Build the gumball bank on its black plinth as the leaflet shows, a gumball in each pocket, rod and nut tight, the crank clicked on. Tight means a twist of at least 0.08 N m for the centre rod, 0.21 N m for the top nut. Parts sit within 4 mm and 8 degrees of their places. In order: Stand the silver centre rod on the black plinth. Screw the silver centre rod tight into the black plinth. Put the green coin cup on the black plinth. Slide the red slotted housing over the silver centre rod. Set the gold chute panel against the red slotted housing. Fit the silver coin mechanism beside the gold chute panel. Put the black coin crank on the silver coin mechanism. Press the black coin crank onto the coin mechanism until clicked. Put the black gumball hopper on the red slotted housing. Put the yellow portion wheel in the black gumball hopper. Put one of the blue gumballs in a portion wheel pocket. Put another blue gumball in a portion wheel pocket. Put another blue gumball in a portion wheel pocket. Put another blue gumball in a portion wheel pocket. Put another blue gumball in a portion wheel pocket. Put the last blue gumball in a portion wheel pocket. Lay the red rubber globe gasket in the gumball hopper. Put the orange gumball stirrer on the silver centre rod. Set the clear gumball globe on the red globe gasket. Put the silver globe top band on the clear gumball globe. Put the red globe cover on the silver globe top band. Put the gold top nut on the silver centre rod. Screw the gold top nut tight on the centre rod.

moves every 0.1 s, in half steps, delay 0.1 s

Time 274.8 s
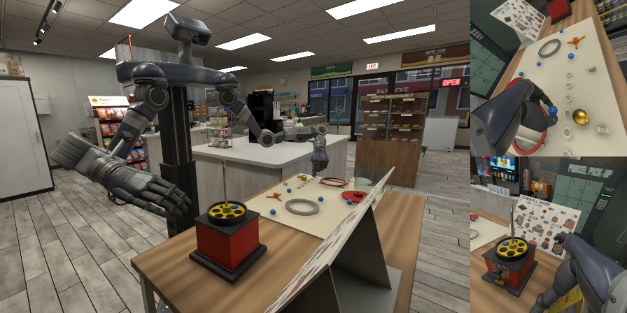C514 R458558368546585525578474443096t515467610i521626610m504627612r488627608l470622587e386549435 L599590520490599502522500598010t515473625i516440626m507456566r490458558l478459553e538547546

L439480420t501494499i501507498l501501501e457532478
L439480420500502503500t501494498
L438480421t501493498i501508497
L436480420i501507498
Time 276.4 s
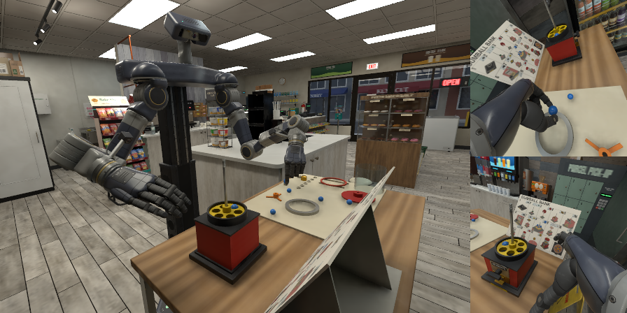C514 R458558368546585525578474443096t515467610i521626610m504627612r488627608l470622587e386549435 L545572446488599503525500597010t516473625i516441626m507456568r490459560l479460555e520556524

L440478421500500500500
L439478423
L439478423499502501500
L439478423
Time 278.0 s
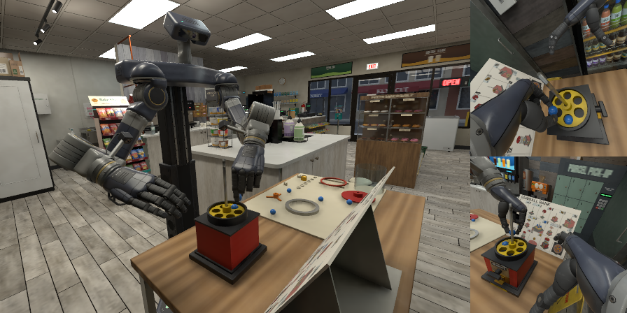C514 R458558368546585525578474443096t515467610i521626610m504627612r488627608l470622587e386549435 L499561384487599504527500596010t515473625i516441626m507456565r490457558l478459553e512528482

L497536500t501494499i501506498r500501501
L499534501m500500501r500501502l501500501
L500520503m500500502
Lt500494499l501501502
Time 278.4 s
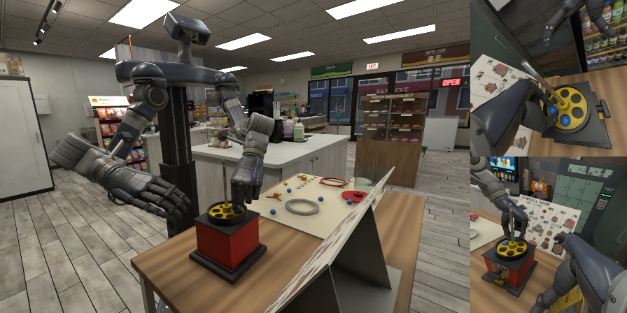C514 R458558368546585525578474443096t515467610i521626610m504627612r488627608l470622587e386549435 L499567383487599504527500596010t516473625i516441626m507456566r490458559l479459553e511529482

L500500506
hold
Lt501495499i501505499
Lt500499500i500502500
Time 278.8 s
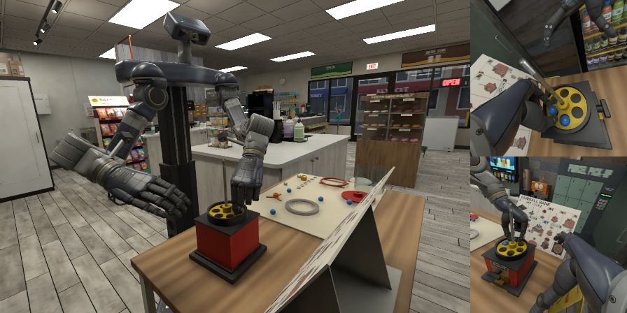C514 R458558368546585525578474443096t515467610i521626610m504627612r488627608l470622587e386549435 L499567383487599504527500596010t515473625i516440626m507456567r490458560l479460555e511529483

Lt500501500i500499500
Lt500503500i500498500
Lt500504500i499497500
Lt500505500i499496500
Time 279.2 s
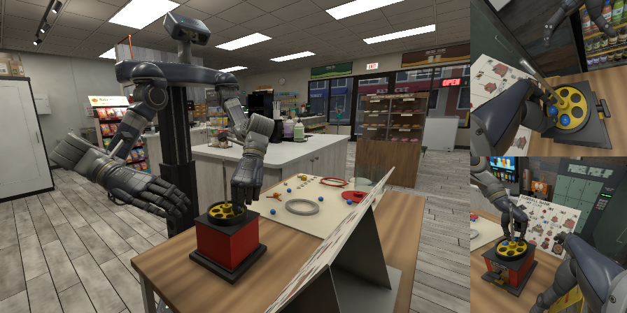C514 R458558368546585525578474443096t515467610i521626610m504627612r488627608l470622587e386549435 L499567383487599504527500596013t515475625i516439626m507456567r490458560l479460555e511529483

Lt500505500i499490499m500500502r500500502l500500502
Li500490499r500501504l500501502
Li500493499m499500502r500501505l500501503
Lt500502499i500499500m499500502r500501503
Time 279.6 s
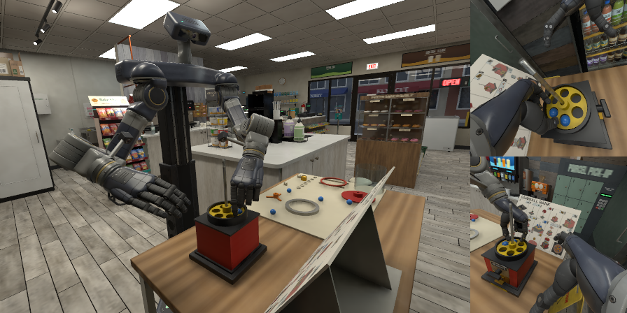C514 R458558368546585525578474443096t515467610i521626610m504627612r488627608l470622587e386549435 L499567383487599504527500596021t515478625i515429625m507456569r490459564l479461557e511529483

Li500502500m500500502r500500502l500500502
Lm500500502
Lt500498500m500501504l500500501
Lt500496500i500502500r500500501
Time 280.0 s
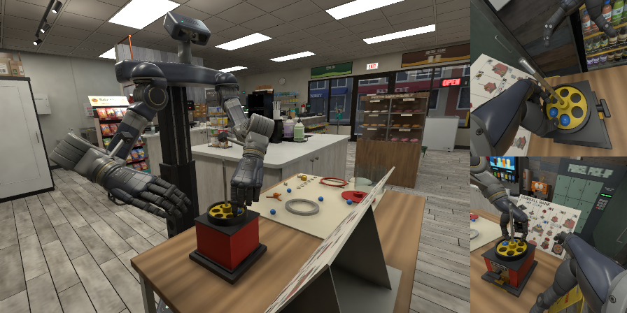C514 R458558368546585525578474443096t515467610i521626610m504627612r488627608l470622587e386549435 L499568383487599504527500596022t515480624i515430625m506456572r490459565l479461559e511529483

hold
Lt500500501i500501500
Lt500492499i501509498m500499499r500500499l500500499
Lt501485497i502517496m500500497r500500497l501500497
Lt501481495i502519495m500500497
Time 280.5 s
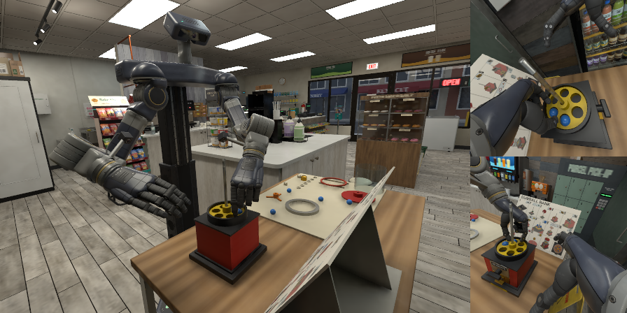C514 R458558368546585525578474443096t515467610i521626610m504627612r488627608l470622587e386549435 L499568383487599504527500596012t515473624i516436624m506457573r490460565l478461559e511529483

Lt500505501i499492502m500500502r500500501l500500502
L500496503t499512503i498485504m500500502l500500502
L503484503t498515503i498485503m500500502
L503466503t499509502i500495501m500500501l500500501
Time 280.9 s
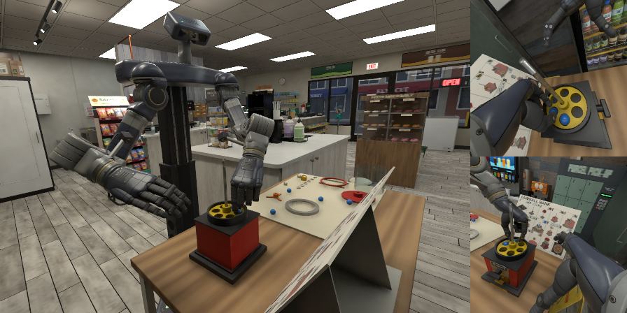C514 R458558368546585525578474443096t515467610i521626610m504627612r488627608l470622587e386549435 L499567383487599504527500596014t515473624i515433626m506457574r490460565l479461559e511529482

L504458501t500501500i500500499
L506460503t500497500i500501500
L503474503
hold
